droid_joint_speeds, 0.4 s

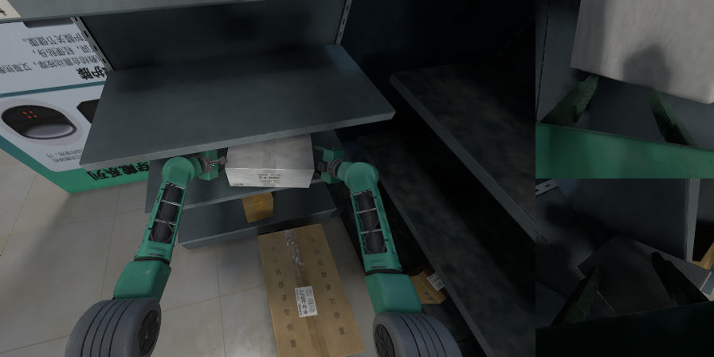R joints 3 20 32 36 49 -52 76, 754 -180 584, 72 37 -59, -64 2 -77, 85. L joints 2 27 32 26 54 -50 68, 767 161 582, 70 -42 -58, -64 2 -77, 85. Torso joints 11. Base. Head 0 58. Camera 268 0 1219, 53 0 -85, 0 -100 0

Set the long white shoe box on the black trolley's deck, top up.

[0.00, -0.03, 0.03, 0.03, 0.00, -0.03, 0.04, 0.18, 0.00, -0.04, 0.06, 0.03, -0.02, -0.04, 0.05, 0.18, 0.000, 0.000, 0.000, 0.000, 0.00, 0.00]
